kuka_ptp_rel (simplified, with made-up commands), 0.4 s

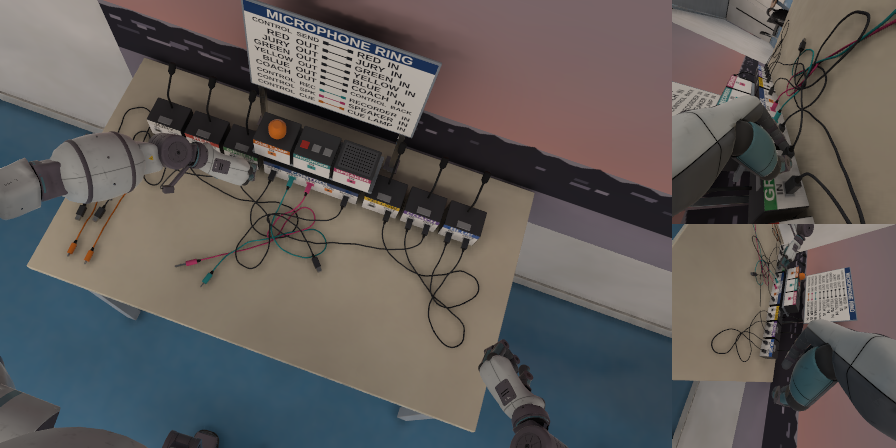R joints 43 112 -62 124 130 0 -99, 502 -560 274, 62 -35 -71, 49 87 0, 21, tips 21 29 153, 22 86 155, 9 54 93. L joints 83 46 -100 80 -53 21 80, 791 179 49, 53 -8 -85, 1 100 -9, 2, tips 19 -41 153, 25 -71 155, 9 -56 78. Torso joints 545. Base. Camera 218 -181 1477, 34 5 -94, 34 -94 7

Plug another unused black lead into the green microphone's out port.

R: PTP_REL {A1 -0.38, A2 -0.10, A3 0.34, A4 -0.15, A5 0.04, A6 -0.01, A7 0.04}
R: GRIP(21.2)
L: PTP_REL {A1 -0.55, A2 -1.06, A3 1.04, A4 -2.10, A5 0.67, A6 1.12, A7 -1.05}
L: GRIP(0.0)
L: SET_thumb({thumb_x 2.1, thumb_y -15.0, thumb_z -7.2})
L: SET_index({index_x 3.5, index_y 13.5, index_z -8.2})
L: SET_middle({middle_x 0.0, middle_y 0.0, middle_z 1.1})
